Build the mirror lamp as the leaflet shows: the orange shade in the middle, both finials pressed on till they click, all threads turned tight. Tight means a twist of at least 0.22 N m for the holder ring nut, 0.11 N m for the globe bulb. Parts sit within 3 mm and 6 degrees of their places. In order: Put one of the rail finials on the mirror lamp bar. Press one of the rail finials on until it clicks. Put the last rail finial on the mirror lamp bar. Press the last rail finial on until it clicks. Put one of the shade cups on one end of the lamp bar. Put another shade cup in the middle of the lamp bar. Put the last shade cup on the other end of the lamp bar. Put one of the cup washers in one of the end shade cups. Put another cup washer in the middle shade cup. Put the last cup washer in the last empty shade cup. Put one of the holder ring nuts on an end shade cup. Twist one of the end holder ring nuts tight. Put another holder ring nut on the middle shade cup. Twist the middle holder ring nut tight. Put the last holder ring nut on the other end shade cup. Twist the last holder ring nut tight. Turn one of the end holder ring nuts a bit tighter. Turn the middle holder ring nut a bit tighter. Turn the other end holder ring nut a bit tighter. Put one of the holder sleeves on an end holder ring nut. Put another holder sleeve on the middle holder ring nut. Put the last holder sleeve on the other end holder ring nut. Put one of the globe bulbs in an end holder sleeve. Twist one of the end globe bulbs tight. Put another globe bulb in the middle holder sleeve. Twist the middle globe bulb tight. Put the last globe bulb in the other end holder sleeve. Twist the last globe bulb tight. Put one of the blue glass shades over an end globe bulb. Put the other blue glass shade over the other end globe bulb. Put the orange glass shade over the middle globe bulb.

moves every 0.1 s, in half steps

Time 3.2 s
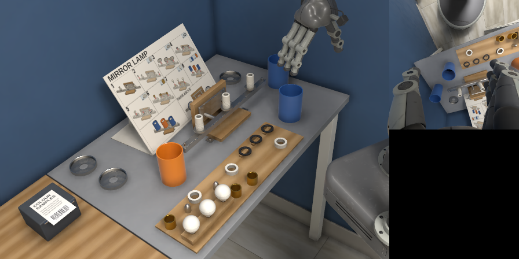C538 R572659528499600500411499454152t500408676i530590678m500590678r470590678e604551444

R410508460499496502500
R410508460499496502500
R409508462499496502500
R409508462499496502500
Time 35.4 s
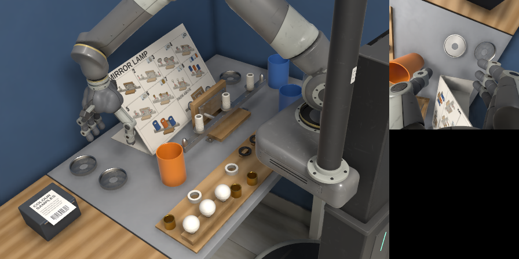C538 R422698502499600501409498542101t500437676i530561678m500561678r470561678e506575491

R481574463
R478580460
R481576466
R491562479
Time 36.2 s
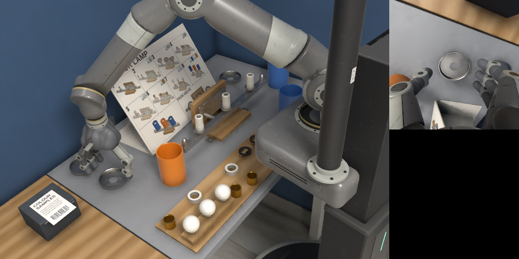C538 R417722493499600501409499542101t500437676i530561678m500561678r470561678e493589488

hold
hold
R499510499
R499524499
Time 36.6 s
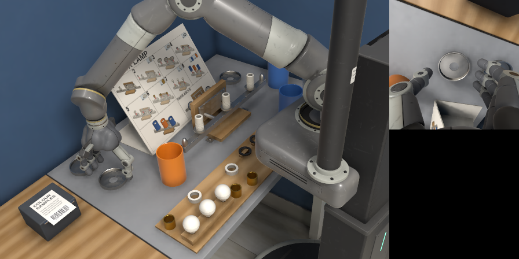C538 R417723493499600501409498542101t500437676i530561678m500561678r470561678e493590488

R499530499
R500528500
R500520500
R499512501
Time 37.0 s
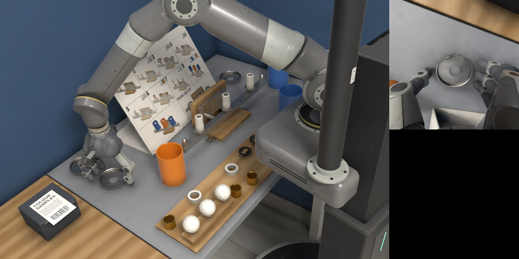C538 R417729493499600501409499542101t500437676i530561678m500561678r470561678e490593489

R500506500
hold
hold
Rt500511500i500491500m500492500r500491500
Rt500515500i500488500m500489500r500488500
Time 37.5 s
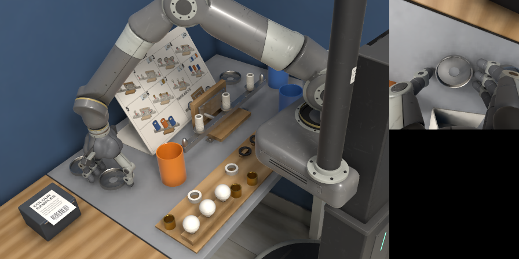C538 R417730493499600501409499542099t500438676i530559678m500560678r470559678e490593489

Rt500513500i500488500m500488500r500488500
Ri500495500m500495500r500495500
Rt500494500i500501500m500499500r500501500
Rt500501500i500499500m500497500r500499500
Rt500508500i500495500m500493500r500495500
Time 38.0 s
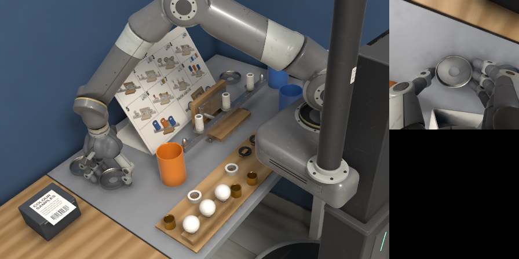C538 R417730493499600501409499542086t500444676i530549678m500553678r470549678e490594489

Rt500514499i500492499m500492499r500492499
R500492500
R499476501t500516498i500491499m500486499r500491499
R501456501m500484499
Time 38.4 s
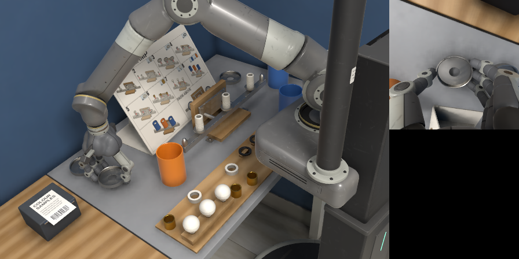C538 R417727493499600501409499542083t500447676i530543677m500553678r470544677e491592489

R507438502
R520430506i500494500m500486499
R541426514t500514499i500495500r500493500
R559424521m500487499r500494500
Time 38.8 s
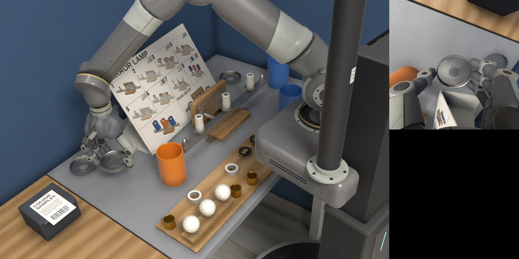C538 R424711495498600501409498542082t500447676i530543678m500552678r470544678e499581488

R566420526t500513499i500496500
R570426527
R577436531
R584450536t500512499m500488499
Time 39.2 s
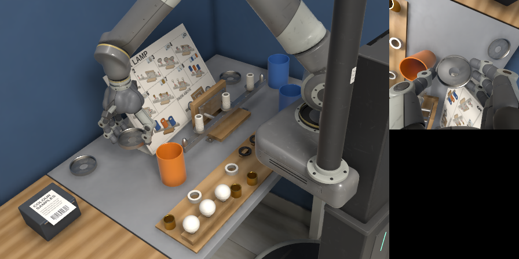C538 R440696502498600501409497542083t500446676i530543678m500552678r470544678e516567489

R590464542r500495499
R594480546
R595492547
R597498546
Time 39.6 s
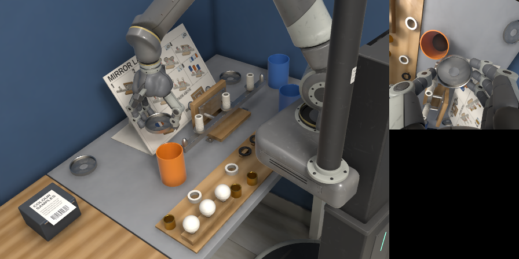C538 R461692512498600501409498542083t500446676i530543678m500552678r470544678e532558490

R597500546
R594500546
R590498544
R577502537
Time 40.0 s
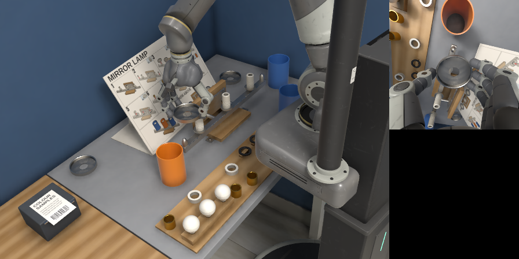C538 R479692520498600501409498542083t500446676i530543678m500552678r470544678e544554489

R557508528
R535512516
R514514506
R504510502
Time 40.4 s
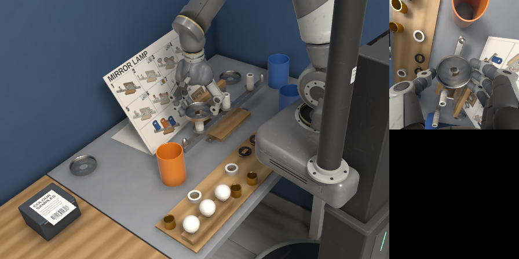C538 R488694524498600500409498542083t500446676i530543678m500552678r470544678e547553490

hold
hold
R500500500
hold
R499504501
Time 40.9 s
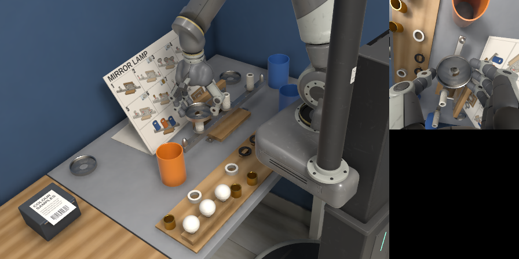C538 R488695525499600501409498542083t500446676i530543678m500552678r470544678e547553490

R496512504
R496520504
R497524503
R500530500
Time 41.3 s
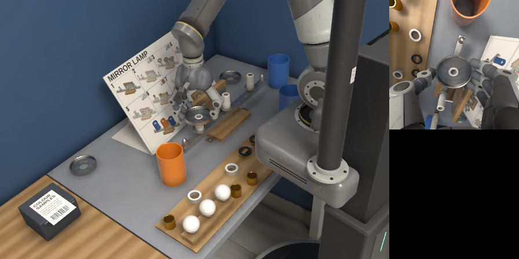C538 R487699525499600501409499542083t500446676i530543678m500552678r470544678e543555493

R500540500
R500542500
R500538500
R501528501
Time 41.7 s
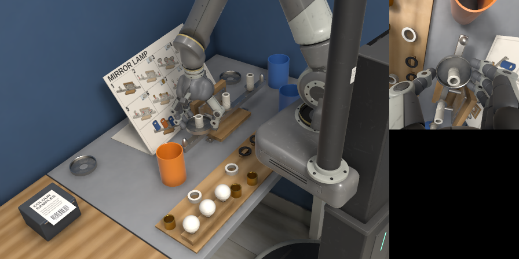C538 R487709525499600501409499542083t500446676i530543678m500552678r470544678e537558497

R501518501
R500508500
R500502500
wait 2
Rt500506500i500498500m500494500r500498500
R500498500t500501500i500499500m500499500r500499500
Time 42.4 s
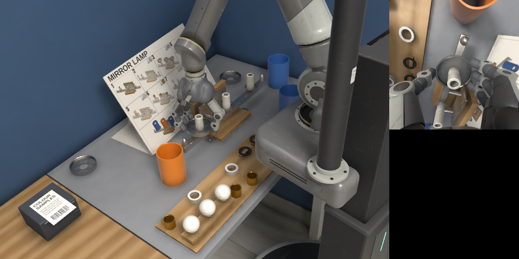C538 R487710525499600501409498542083t500446676i530543678m500552678r470544678e535559498

R500496500t500498500i500502500m500501500r500501500
R500488500t500497500i500503500m500503500r500503500
R500464500t500497500i500504500m500504500r500504500
R499440499t500493500i500512500m500508500r500512500
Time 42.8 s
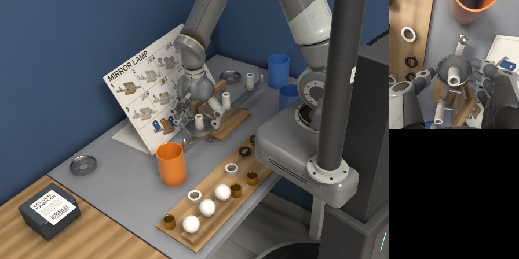C538 R487707525499600501409498542089t500443676i530545678m500555678r470546678e538557496

R487434493500498500500t500492500i500516500m500508500r500515500
R469444485500496500500t500495500m500504500
R441468473500494500500
R419488461499492499500
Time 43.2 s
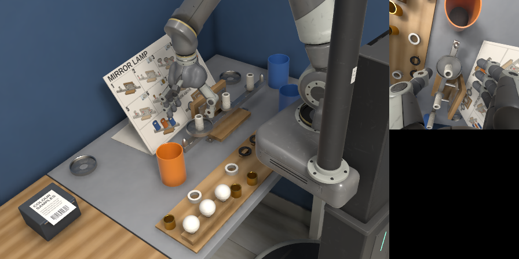C538 R480695522498600501408498539101t500437676i530560678m500561678r470560678e543554491

R410500458499492499500
R409502457500490500500
R410500456499490501500
R410500458500490503500
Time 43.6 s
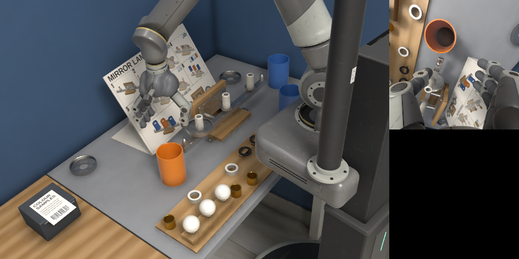C538 R460695512499600500405499533101t500437676i530561678m500561678r470561678e531559492

R408504461501490501500
R406508465500490500500
R404516475499492501500
R407524487500490503500
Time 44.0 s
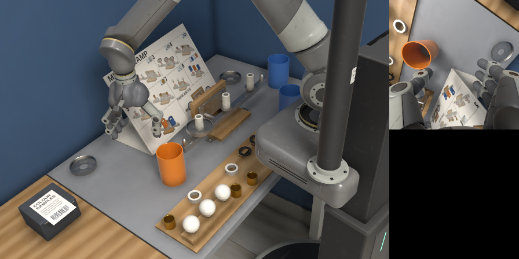C538 R441696505499600500403499526101t500437676i530561678m500561678r470561678e517567492

R408532499500490503500
R409538506500490503500
R411544514500490503500
R412546518500492503500
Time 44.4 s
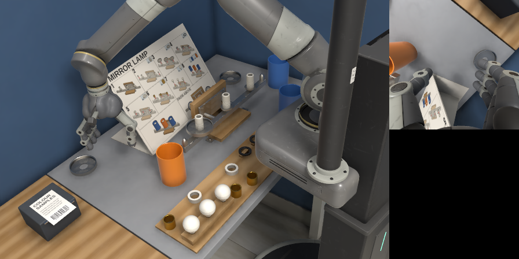C538 R418705505499600500402499518101t500437676i530561678m500561678r470561678e501581495

R413546519500492503500
R413546519501490501500
R416544519501490501500
R425540517500492503500
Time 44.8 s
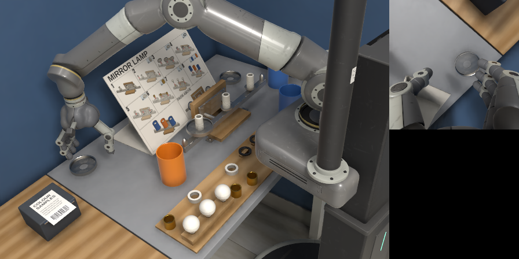C538 R399715509500600500401500511101t500437676i530561678m500561678r470561678e487602497

R445536514500494503500
R466530511
R483520505
R494512503
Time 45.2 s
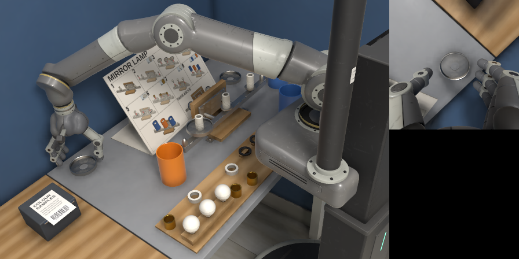C538 R390721511499600500400499508101t500437676i530561678m500561678r470561678e481615497

R500506503
hold
hold
hold
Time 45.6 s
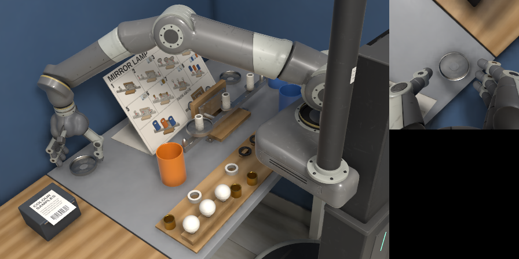C538 R390723511498600500400498508101t500437676i530561678m500561678r470561678e481615497

R500512500
R499526501
R499532501
R500528500
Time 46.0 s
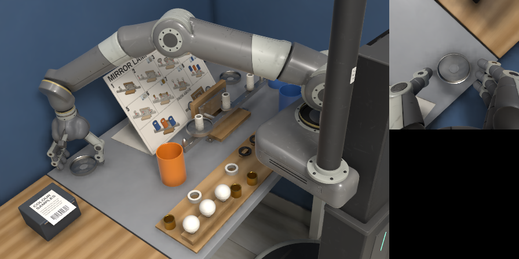C538 R390727511499600500400499508101t500437676i530561678m500561678r470561678e480618498

R501520499
R500512500
hold
hold
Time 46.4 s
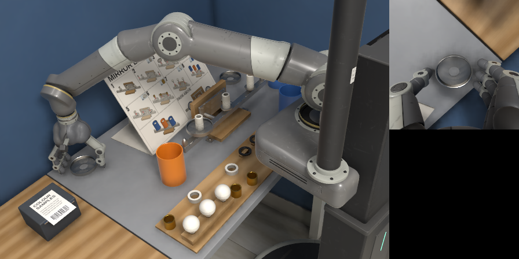C538 R390730511498600500400499508101t500437676i530561678m500561678r470561678e480620498

Rt500507500i500496500m500496500r500495500
Rt500514500i500488500m500489500r500487500
Ri500488500m500488500r500487500
R500502500t500509500i500490500m500490500r500494500
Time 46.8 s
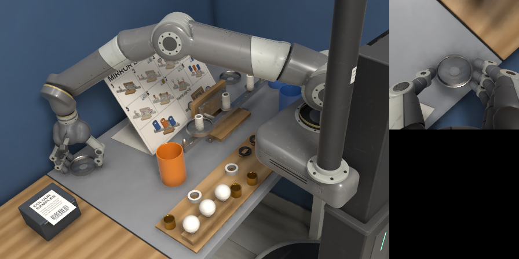C538 R390730511499600500400499508085t500445676i530550678m500554678r470549678e480620498

Rt500493500m500501500r500496500
Rt500497500i500499500m500498500r500499500
Rt500505500i500498500m500495500r500496500
Rt500515499i500492499m500489499r500491499
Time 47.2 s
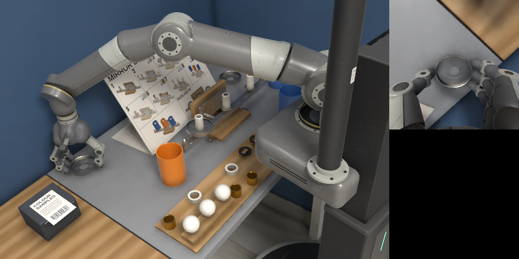C538 R390730511499600500400499508087t500443676i530548678m500553678r470548678e480620498

R500498500t500516499m500489499r500491499
R500486500t500516498i500492499m500487499r500491499
R500468500t500516499i500493500m500485499r500492500
R503448500501498501500
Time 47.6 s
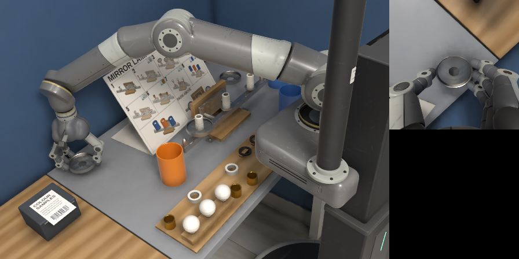C538 R390726511498600500400498508083t500446676i530543678m500552678r470543678e480618498

R510440499t500515499m500486499
R533444494500492500500i500494499r500494499
R561452489499484499500t500514499i500495499m500487499
R581452486500480500500
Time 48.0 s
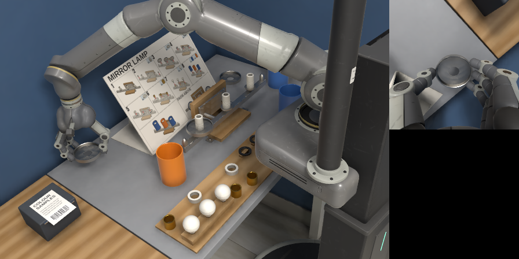C538 R399714509498600500400498499083t500446676i530543678m500552678r470542678e487603498

R588450482500478500500t500513499
R591448482499476499500m500488499
R591448482499476499500
R589450484500476497500
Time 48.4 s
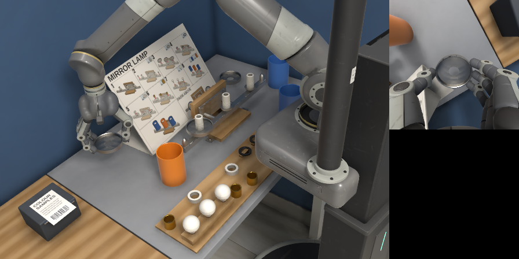C538 R420703506497600500402497481083t500446676i530543678m500552678r470542678e502581498

R591452488500478497500
R593456496500478497500
R596462511500478497500
R594474526497480497500
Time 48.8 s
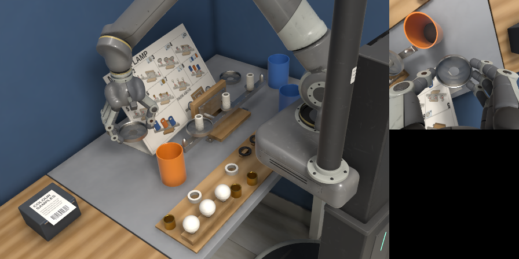C538 R441694506497600500406497465083t500446676i530543678m500552678r470542678e519567497

R592484539497482497500
R589492553500482497500
R586496559500484497500
R583498561499486499500
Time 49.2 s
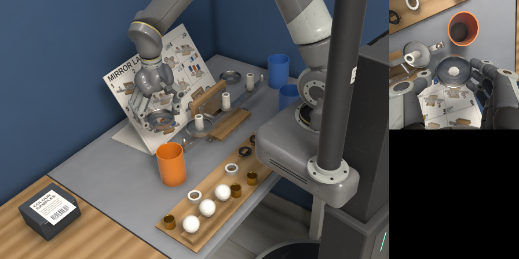C538 R458692516498600499411498454083t500446676i530543678m500552678r470542678e533559499

R583500561499486499500
R585500560500486497500
R585500560501486499500
R583500561501486499500
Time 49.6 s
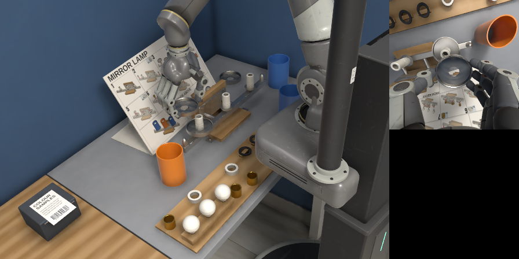C538 R477692529498600499417497444083t500446676i530543678m500552678r470542678e544556499

R585498563501486499500
R585498560499486499500
R585500560499486499500
R582500560501486499500
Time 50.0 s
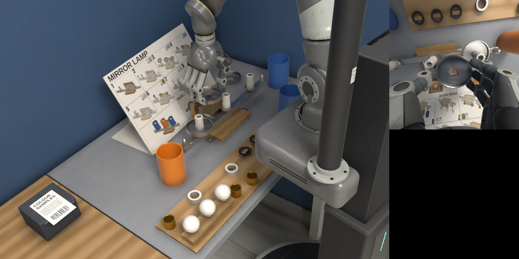C538 R498692545498600498425497434083t500446676i530543678m500552678r470542678e553554500

R575500555501486499500
R560506542501490499500
R540510528501494499500
R519512515
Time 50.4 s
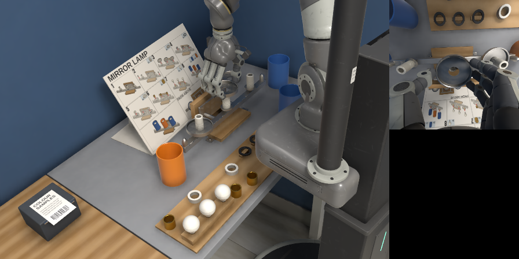C538 R510693553498600498430497429083t500446676i530543678m500552678r470542678e557554502

R506512506
hold
R500502500
hold
hold
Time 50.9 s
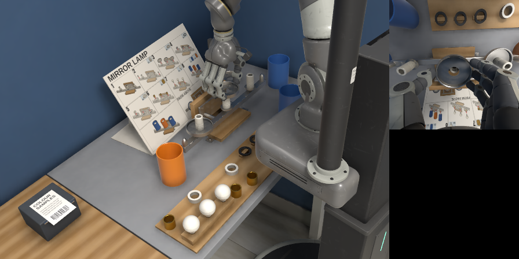C538 R511695554499600499429498429083t500446676i530543678m500552678r470542678e556554503

R500508497
R500518497
R499524499
R500526500
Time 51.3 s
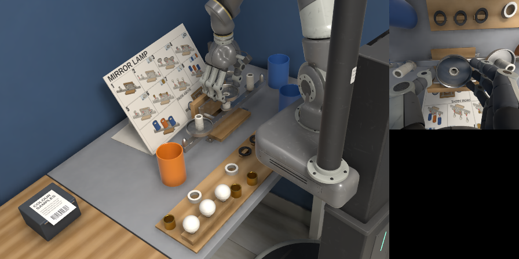C538 R510699553499600499430498429083t500446676i530543678m500552678r470542678e555555505

R501534499
R501542499
R500540500
R500532500
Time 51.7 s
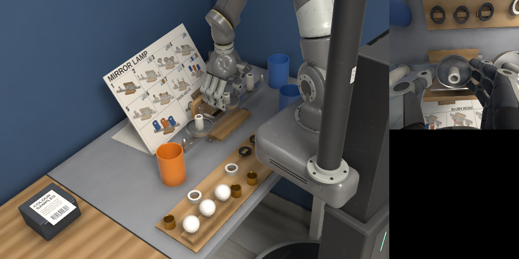C538 R510707553499600499430498429083t500446676i530543678m500552678r470542678e552558512

R501522499
R500512500
R500506500
hold
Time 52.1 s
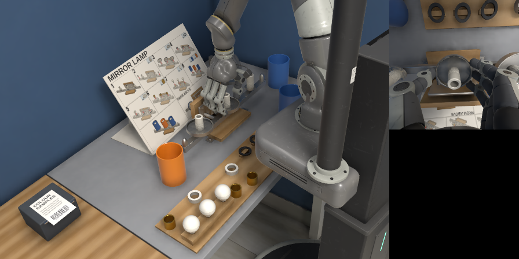C538 R510710553499600499429498429083t500446676i530543678m500552678r470542678e550560514

hold
R500500500t500507500i500498500m500494500r500497500
R500498500t500501500i500500501m500500501r500500501
R500494500t500499500i500502500m500502500r500502500
R500486500t500497500i500503500m500503500r500503500
R501464499t500496500i500504499m500503499r500504499
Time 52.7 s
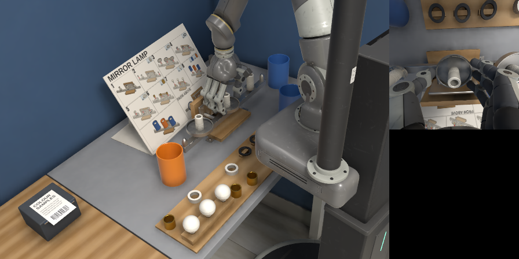C538 R510709553499600499429498429087t500444676i530545678m500554679r470544678e551559513

R501440501t500492500i500511500m500507500r500512500
R501420507500502500500t500492500i500515500m500508500r500515500
R504416518499508499500t500496500m500504500
R513438546499520499500
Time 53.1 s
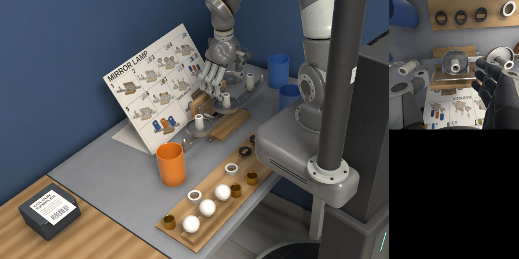C538 R511693555499600499428498431101t500437676i530559678m500561678r470558678e557554502

R520466575499532499500
R525488593499538499500
R526498597500540500500r500501500
R526500597500542500500
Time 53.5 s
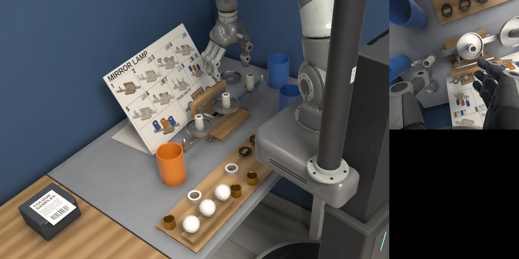C538 R516688574499600499412498453100t500437676i530561678m500561678r470560678e557556509

R526502597500542500500
R525504598503544500500
R522508598503546500500
R516520595501550499500
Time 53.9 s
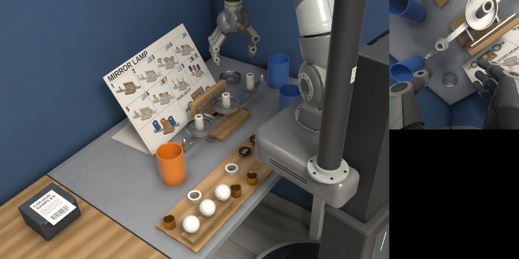C538 R521689593498600499402498482100t500437676i530561678m500561678r470561678e555563522

R508534592500556500500
R497548586501562501500
R488558578503566500500
R483566572503566500500
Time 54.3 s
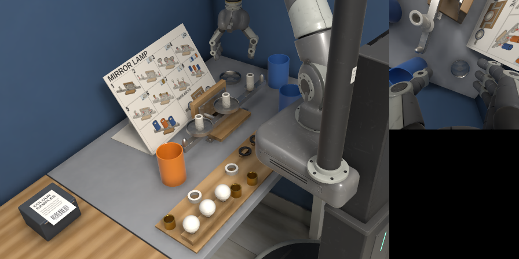C538 R522697613498600499404499527100t500437676i530561678m500561678r470561678e548575537

R479572567503564500500
R480574552503552500500
R486572535503538500500
R494558517503520500500
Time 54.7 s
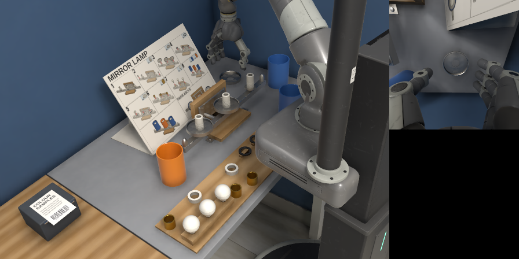C538 R518715627499600500427499568100t500437676i530561678m500561678r470561678e540591548

R497544503
R499528499
R499518499
hold
